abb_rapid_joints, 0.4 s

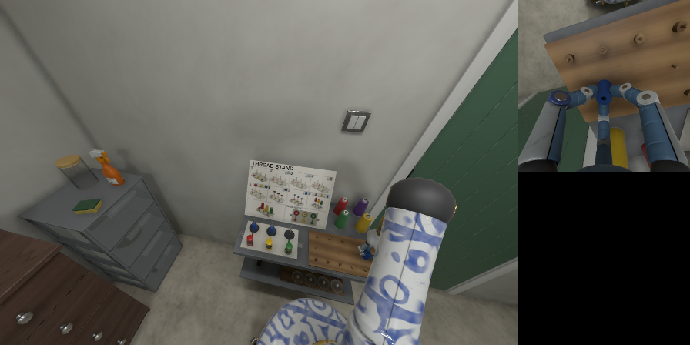R joints 8 43 -18 104 21 37 -88, 491 -171 40, -1 0 -100, 64 77 -1, 19, tips 0 -17 147, 16 9 146, -14 8 146. Torso joints 551. Base. Camera 21 176 784, 73 23 -65, 30 -95 0
MoveAbsJ [7.6,43.4,-18.1,103.5,20.6,36.8,-88.2], vmax, fine, tool0;
g_MoveTo 18.6;
Set_thumb [0.0,-17.2,146.6];
Set_index [15.6,9.2,145.9];
Set_middle [-14.4,8.5,146.4];
Set_torso [550.5];
Set_base [0.0,0.0,0.0];

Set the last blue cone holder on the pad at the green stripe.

MoveAbsJ [7.1,41.9,-18.6,103.9,20.0,37.8,-87.6], vmax, fine, tool0;
g_MoveTo 3.6;
Set_thumb [0.0,-2.5,139.0];
Set_index [-1.8,-1.5,135.6];
Set_middle [3.2,-2.2,135.2];
